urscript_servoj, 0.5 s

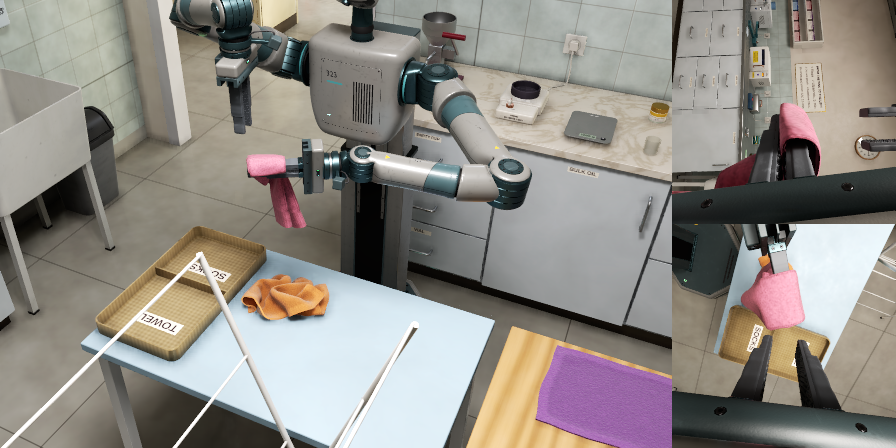R joints 125 11 -96 65 -59 105 -45, 628 -38 1369, 0 0 -100, 98 20 0, 30. L joints 81 45 -83 124 7 -20 -6, 633 -19 1256, 53 -85 0, 9 6 99, 5. Torso joints 768. Base. Camera 1766 738 2092, -73 -35 -59, -43 90 0
servoj([2.1847, 0.1965, -1.6743, 1.1381, -1.0264, 1.8287, -0.7901]) # right
rq_move(196) # right
servoj([1.4104, 0.7900, -1.4401, 2.1629, 0.1149, -0.3523, -0.1087]) # left
rq_move(246) # left
set_torso([0.768])
set_base([0.000, 0.000, 0.0000])

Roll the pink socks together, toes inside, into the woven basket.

servoj([2.1824, 0.1987, -1.6751, 1.1446, -1.0274, 1.8245, -0.7871]) # right
servoj([1.3657, 0.7758, -1.3078, 2.1452, 0.6996, -0.4141, 0.4892]) # left
rq_move(255) # left
set_torso([0.770])
set_base([0.000, 0.000, -0.0003])
